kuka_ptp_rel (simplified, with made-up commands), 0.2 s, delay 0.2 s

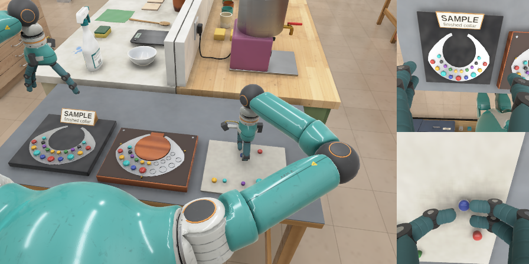R joints 101 85 -69 104 97 -87 37, 508 -312 26, 0 0 -100, 99 12 0, 17, tips 0 -18 130, 12 16 131, -12 16 130. L joints 142 84 -88 92 -65 105 -50, 500 304 231, 0 0 -100, 0 -100 0, 126, tips 0 75 145, 12 -74 147, -12 -74 147. Torso joints 372. Base. Camera -206 -265 757, 73 11 -67, 15 -99 0

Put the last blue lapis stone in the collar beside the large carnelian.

R: PTP_REL {A1 -0.87, A2 -0.29, A3 -0.29, A4 0.23, A5 -0.72, A6 0.98, A7 0.28}
R: GRIP(17.0)
